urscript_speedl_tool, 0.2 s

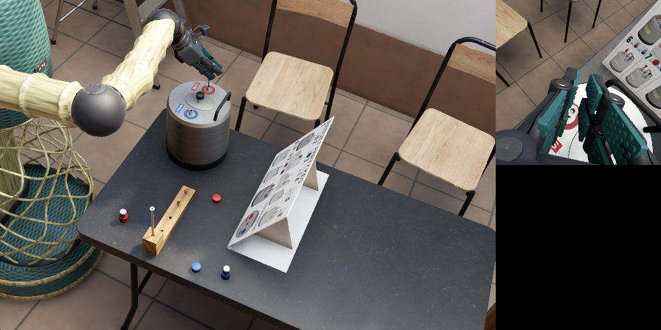R 18 1233 1417, 64 76 9, 14 0 -99, 12. Camera 1535, 8 76 64, 99 -10 0

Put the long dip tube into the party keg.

speedl(in_tool([-0.011, 0.001, 0.013, 0.00, 0.00, 0.00]), a=5)
rq_move(255)
